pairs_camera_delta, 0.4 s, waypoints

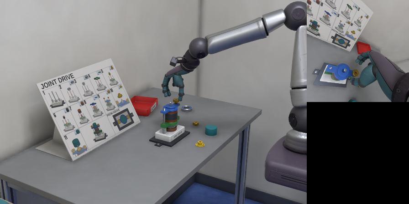R 80 -26 1746, 0 94 35, -66 -26 70, 54, tips 15 12 124, 24 81 125, 6 81 125, -10 40 66, -21 39 59. Base. Camera 749, 0 -94 -35

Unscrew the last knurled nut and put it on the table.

position x=+10 y=+8 z=+5 rotation rx=+0.4 ry=+33.3 rz=+12.2 grip=-1 thumb thumb_x=+0 thumb_y=+0 thumb_z=+0 index index_x=+0 index_y=+1 index_z=+0 middle middle_x=+0 middle_y=+0 middle_z=+0 ring ring_x=+0 ring_y=+1 ring_z=+0 little little_x=+0 little_y=+0 little_z=-1 | base forward=+0 left=+0 turn_left=+0.0
